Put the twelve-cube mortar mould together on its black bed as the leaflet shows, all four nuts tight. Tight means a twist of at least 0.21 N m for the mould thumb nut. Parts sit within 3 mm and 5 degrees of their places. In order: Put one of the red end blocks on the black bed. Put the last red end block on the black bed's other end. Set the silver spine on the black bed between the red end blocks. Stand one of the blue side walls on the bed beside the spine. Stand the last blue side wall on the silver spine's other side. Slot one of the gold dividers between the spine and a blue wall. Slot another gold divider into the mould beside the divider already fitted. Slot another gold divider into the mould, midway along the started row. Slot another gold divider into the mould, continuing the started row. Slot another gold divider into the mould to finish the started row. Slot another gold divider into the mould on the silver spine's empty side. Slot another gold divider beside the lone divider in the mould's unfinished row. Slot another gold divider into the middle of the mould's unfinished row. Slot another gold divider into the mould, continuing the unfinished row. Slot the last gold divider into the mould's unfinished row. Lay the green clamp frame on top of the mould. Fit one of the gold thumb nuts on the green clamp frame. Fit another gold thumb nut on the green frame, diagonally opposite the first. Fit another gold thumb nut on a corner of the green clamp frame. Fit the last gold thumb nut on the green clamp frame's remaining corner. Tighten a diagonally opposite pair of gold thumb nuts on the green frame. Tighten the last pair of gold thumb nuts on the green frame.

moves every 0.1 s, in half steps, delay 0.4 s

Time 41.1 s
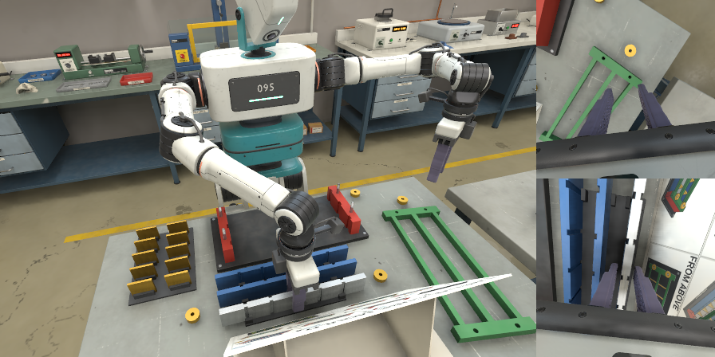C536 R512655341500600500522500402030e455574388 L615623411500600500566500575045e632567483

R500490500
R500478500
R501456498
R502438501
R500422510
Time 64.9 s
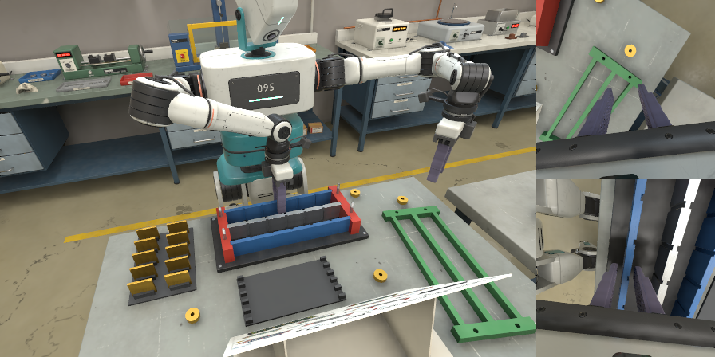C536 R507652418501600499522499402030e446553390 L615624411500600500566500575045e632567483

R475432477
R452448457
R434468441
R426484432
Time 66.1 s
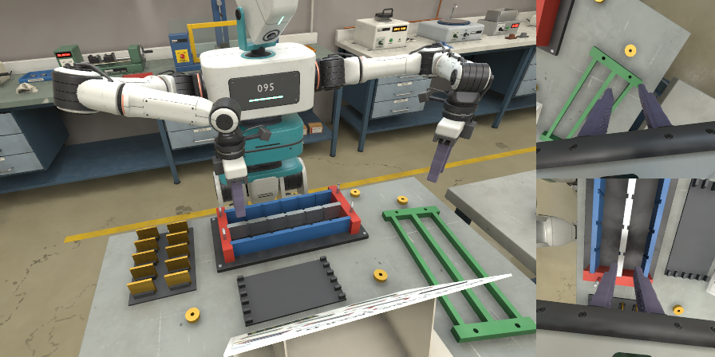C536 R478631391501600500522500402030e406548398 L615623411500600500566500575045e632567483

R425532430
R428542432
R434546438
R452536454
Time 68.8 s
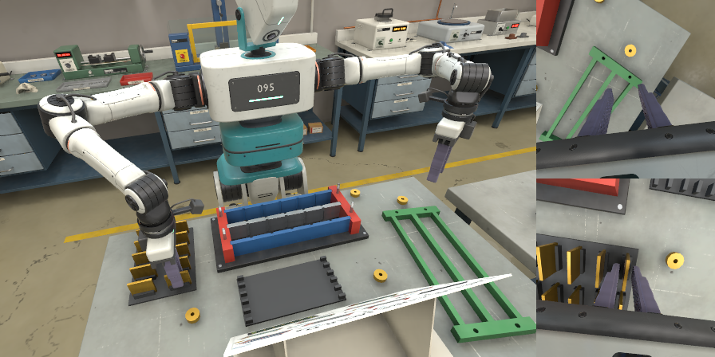C536 R442653358500600500522500402023e387565405 L615623411500600500566500575045e632567483

hold
R500498500
R500490500e498492503
R500478500e500484503
R502458501
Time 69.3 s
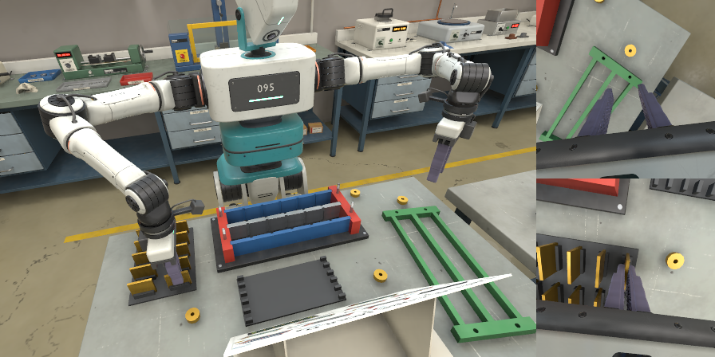C536 R442653358500600500522500402005e388565405 L615623411500600500566500575045e632567483

R508440503500498500500
R527428510500488500500
R547428520500478500500
R567442530500468500500
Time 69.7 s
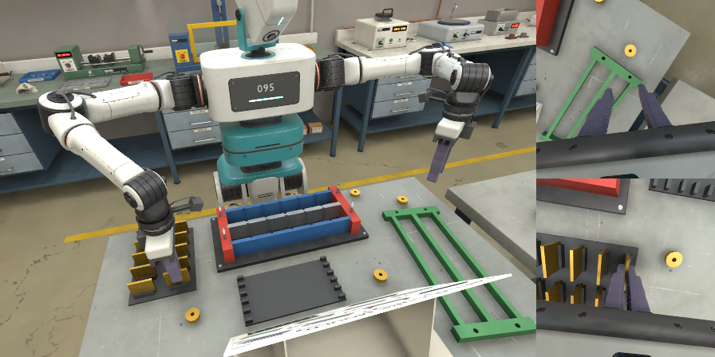C536 R442650358500600500522500402005e387563405 L615624411500600500566500575045e632567483

R584460537500462500500
R591478538500458500500e553478469
R593490539501458498500e557478470
R595498540501458498500
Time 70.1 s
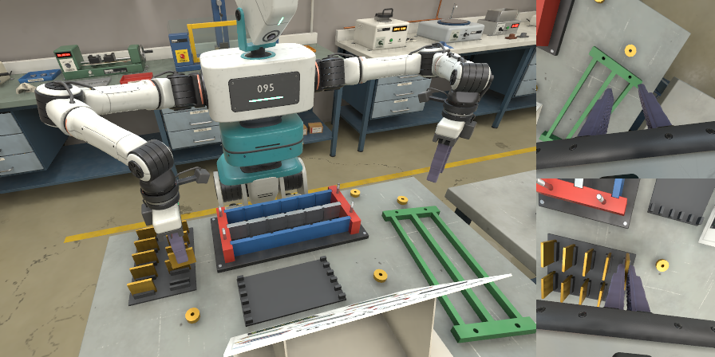C536 R450635361500600500534500406005e389558405 L615623411500600500566500575045e632567483

R595500540500456500500
R593500542500456500500
R592498541501458498500
R593498539501458498500e577492480
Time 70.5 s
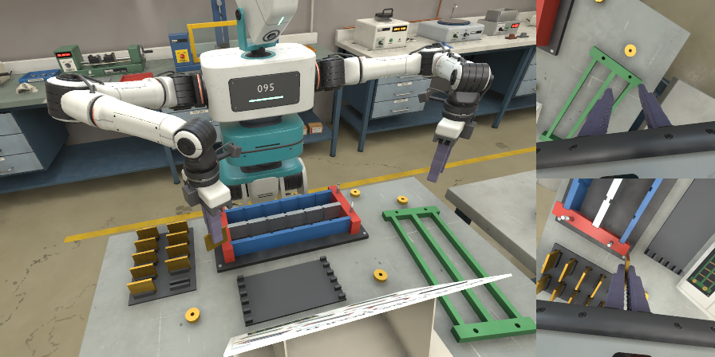C536 R470631370500600500562500421005e400553399 L615624411500600500566500575045e632567483

R593500539501458498500
R593500542500458500500
R593500542501458498500
R593500539500456497500
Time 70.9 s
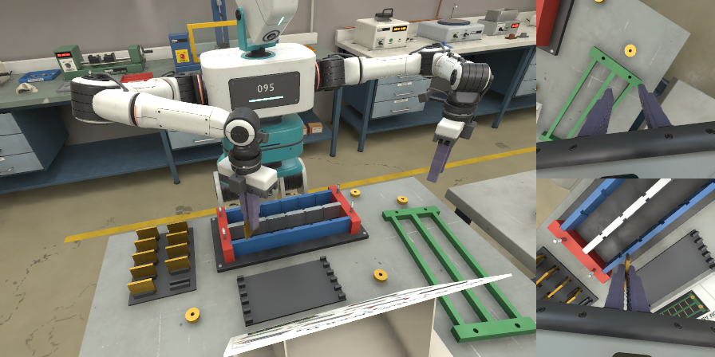C536 R491631379499600500584501446005e416552393 L615623411500600500566500575045e632567483

R593500539500456497500
R593502539500458500500
R590508539500458500500e591508515
R581516535500464497500
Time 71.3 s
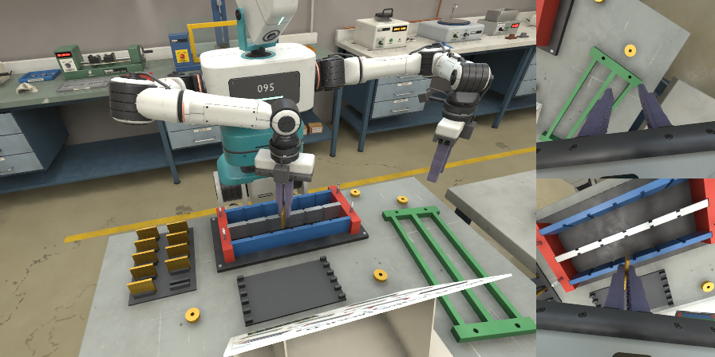C536 R512631389499600501597501477005e436552390 L615624411500600500566500575045e632567483

R566522529500470497500
R541520518500482497500
R520514507498492499500
R504506501
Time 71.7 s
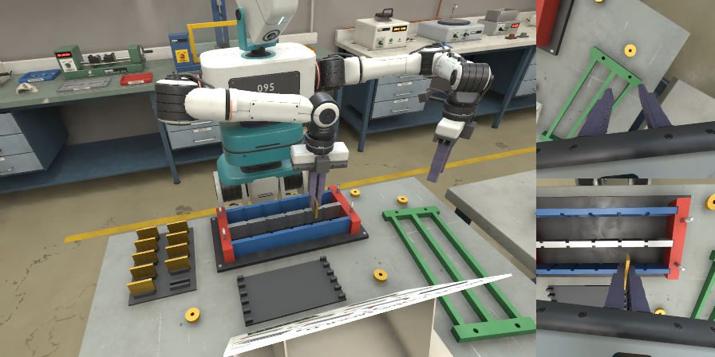C536 R532632397499600500599501510005e457554391 L615623411500600500566500575045e632567483

R500502500
hold
hold
hold
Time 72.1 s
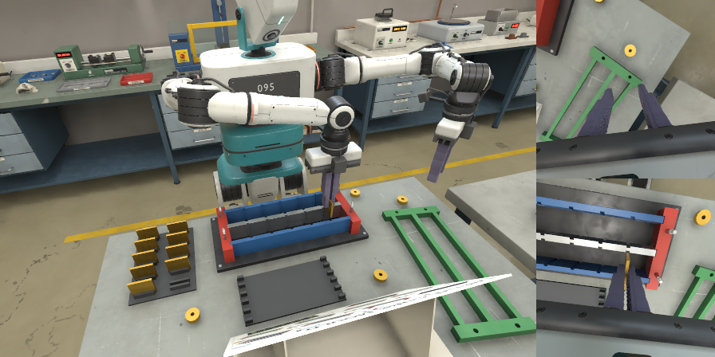C536 R540636401499600500598501522005e466557394 L615624411500600500566500575045e632567483

R500504500
R499512502501498498500
R499516502
R500518500500500500500
R500526500
R500534500
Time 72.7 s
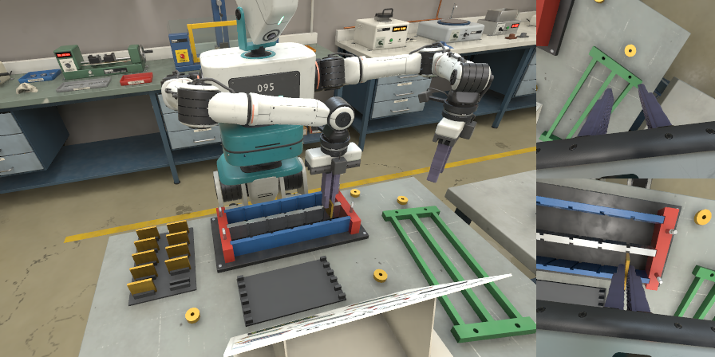C536 R540637401500600500598501522005e466558394 L615623411500600500566500575045e632567483

R500540500
R500540500
R500530500
R500520500
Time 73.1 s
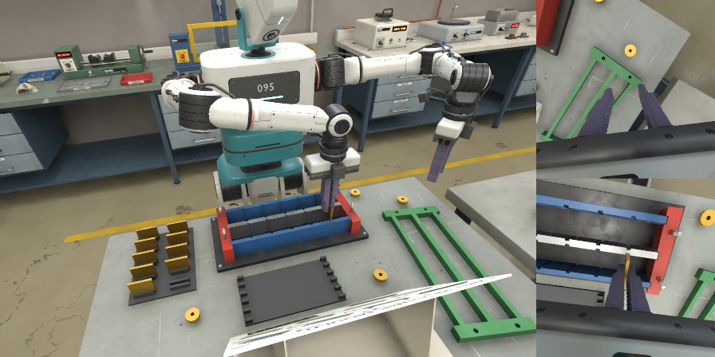C536 R540642401500600500597500522005e467560393 L615623411500600500566500575045e632567483

R500510500
hold
hold
R500500500500500500518
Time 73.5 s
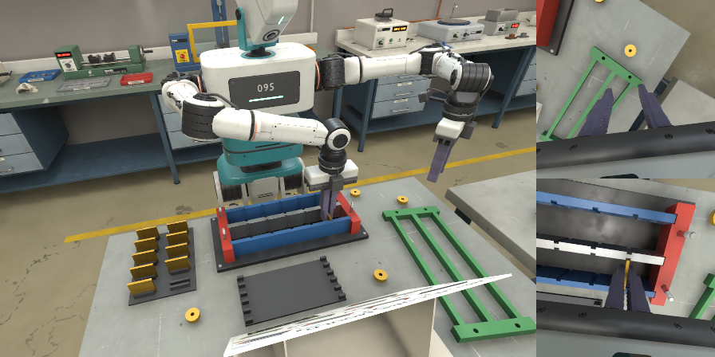C536 R540650401500600500597500522005e467565393 L615624411500600500566500575045e632567483

hold
hold
hold
hold
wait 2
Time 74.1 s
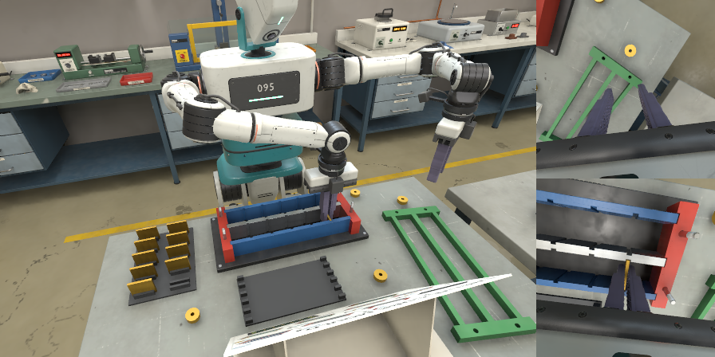C536 R540651401500600500597500522005e468565393 L615623411500600500566500575045e632567483

R500492500
R500478500
R500460500
R496444499
R482434494500506500500
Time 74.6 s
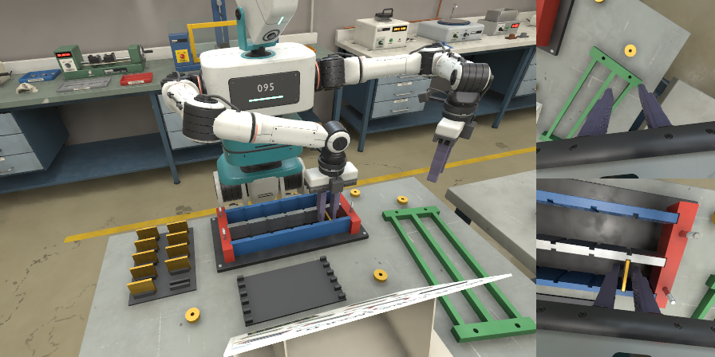C536 R540651401500600500597500522023e468565393 L615623411500600500566500575045e632567483

R466434485500514500500
R442450477502522501500
R424468468502530501500e422470487
R412484465500534500500e414476489
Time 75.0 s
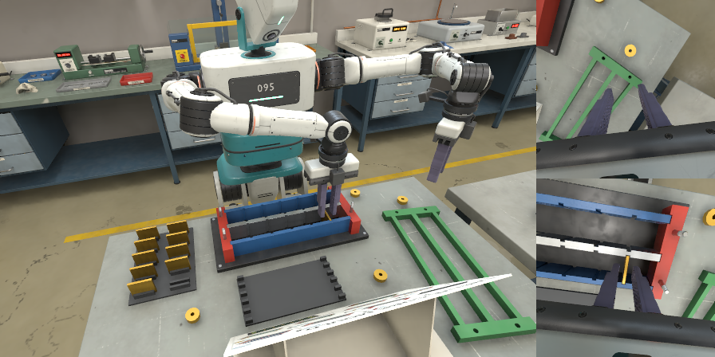C536 R540643401500600500597500522023e466561393 L615624411500600500566500575045e632567483

R407494464500534500500e410488491
R407500464502534501500e411494496
R409502462502536501500
R409500462500536503500
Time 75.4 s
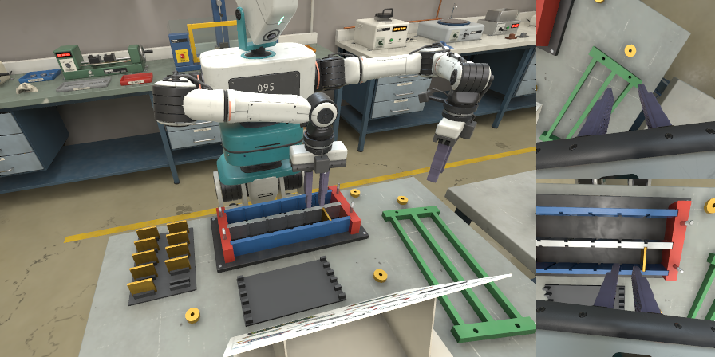C536 R528632396500600500600500506023e453554391 L615624411500600500566500575045e632567483

R407500464500534503500
R407500464502534501500
R407502464500536500500e419500522
R409502462499536502500
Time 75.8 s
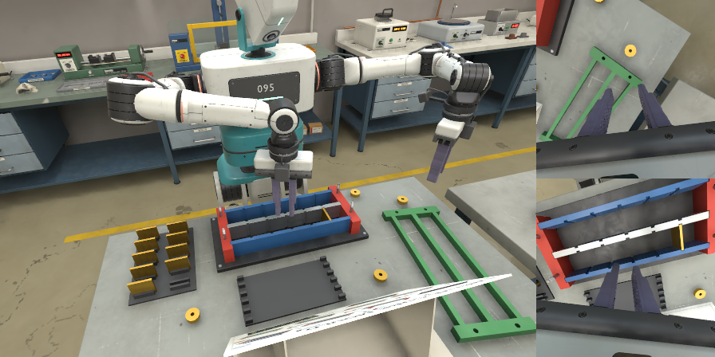C536 R507631388501600500598499479023e432552390 L615624411500600500566500575045e632567483

R409500462500534503500
R407500464502534501500
R407500464500536500500
R409500462499536502500e442508534
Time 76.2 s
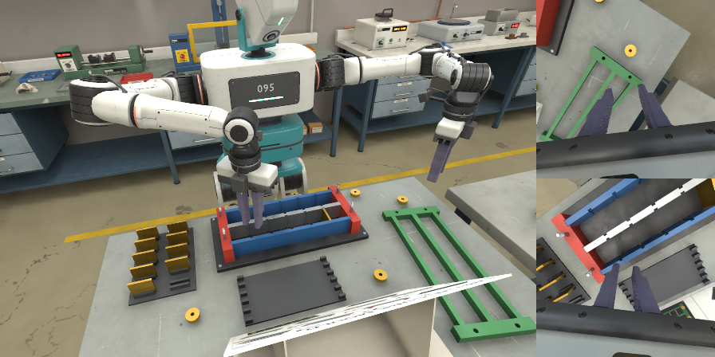C536 R486631379501600500588499453023e413552393 L615623411500600500566500575045e632567483

R409500462500534503500e449506535
R407504464500534503500e452510534
R407510464499536502500e456516532
R410524463500536500500e465518527
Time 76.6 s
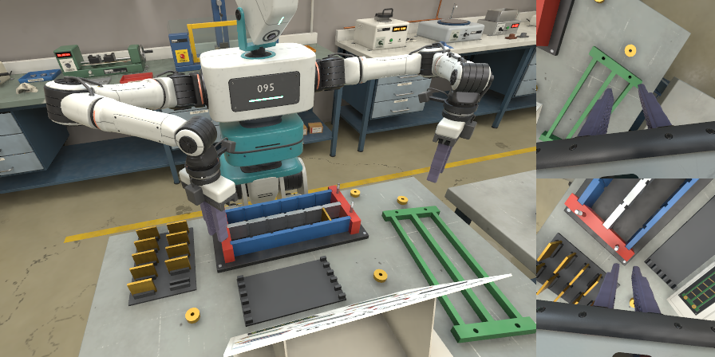C536 R466631371501600500572499431023e396555400 L615624411500600500566500575045e632567483

R412538465500534500500
R416542465499530502500
R424542468499528502500
R444534478499522502500
